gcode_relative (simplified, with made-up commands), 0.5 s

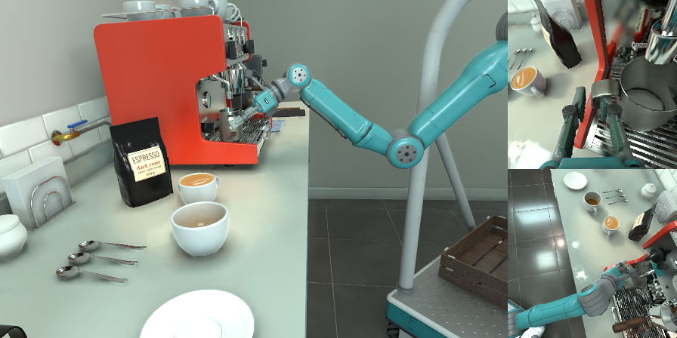R 949 -487 145, 83 -27 -49, -41 -89 -19, 19. Camera 1482 363 373, -54 -77 -35, -81 59 -6

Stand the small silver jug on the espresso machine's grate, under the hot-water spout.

G91 G1 X-17.7 Y5.8 Z6.9
